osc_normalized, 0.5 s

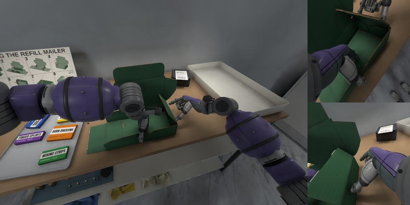R 567 -128 56, -2 78 -63, 100 0 -2, 66, tips 10 -9 123, 15 101 125, 6 43 75, -10 40 66. L 463 17 32, -35 6 -93, -92 19 36, 68, tips 15 -5 124, 21 -87 126, 4 -89 125, -12 -89 121. Base. Head -4 42. Camera 166 -7 474, 74 -5 -67, -7 -100 0

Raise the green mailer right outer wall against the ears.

[-0.119, 0.012, 0.137, -0.066, -0.497, 0.132, -0.43, -0.007, 0.005, -0.001, 0.000, 0.008, -0.006, 0.000, 0.000, 0.000, 0.000, 0.000, 0.000, 0.000, 0.000, 0.000, 0.000, 0.000, 0.000, -0.63, 0.000, 0.000, 0.000, -0.003, -0.007, 0.002, 0.007, 0.006, -0.001, 0.000, 0.000, 0.000, 0.000, 0.000, 0.000, 0.000, 0.000]
